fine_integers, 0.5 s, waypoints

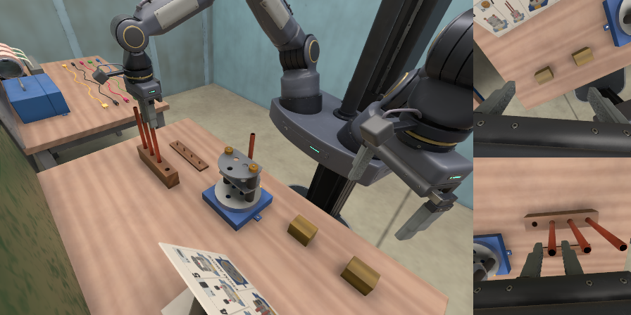R 605 -201 213, 0 0 -100, 22 -98 0, 28. L 365 323 282, 0 0 -100, -34 -94 0, 110. Base. Camera 694 397 552, -43 -64 -64, -86 52 5
60453,-20111,21313,-31202,-3484,54,2761,36487,32314,28189,30916,-5484,83,10987,0,0,0

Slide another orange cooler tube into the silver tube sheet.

60450,-20087,20590,-31223,-3475,24,0,36508,32310,28179,30914,-5485,76,10987,-6,0,1
